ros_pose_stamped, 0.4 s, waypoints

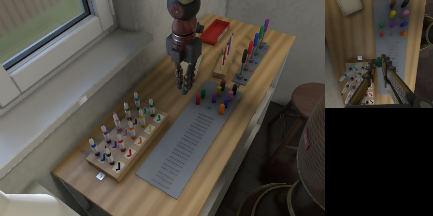R 567 -124 163, -1 0 -100, -94 35 1, 14. Camera 463 476 755, 19 -63 -76, -97 -23 -6
pose: {position: {x: 0.5669, y: -0.1240, z: 0.1626}, orientation: {x: 0.570, y: -0.821, z: -0.001, w: 0.004}}
gripper: {position: 0.0144}

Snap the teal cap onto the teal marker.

pose: {position: {x: 0.7212, y: -0.1047, z: 0.1962}, orientation: {x: 0.570, y: -0.821, z: -0.002, w: 0.002}}
gripper: {position: 0.0004}
